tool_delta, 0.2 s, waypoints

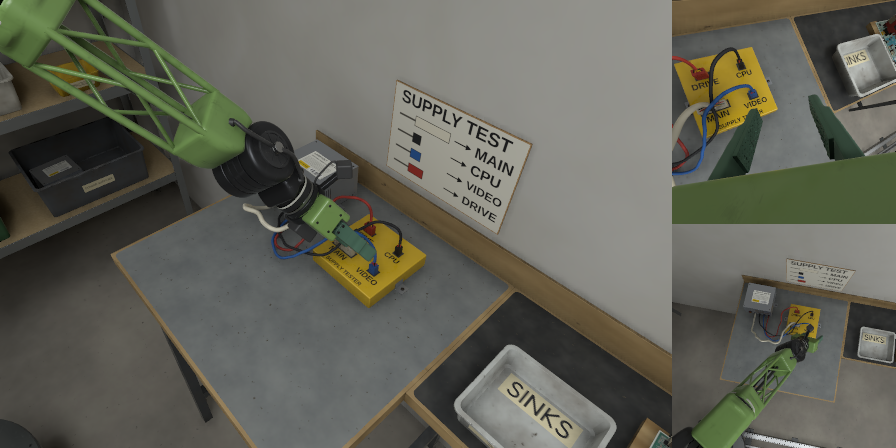R 48 559 523, 65 76 3, 48 -38 -79, 62. Base. Camera 727, 1 69 72, 100 -2 0

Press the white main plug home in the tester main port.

R505495499496496498499 B500500500
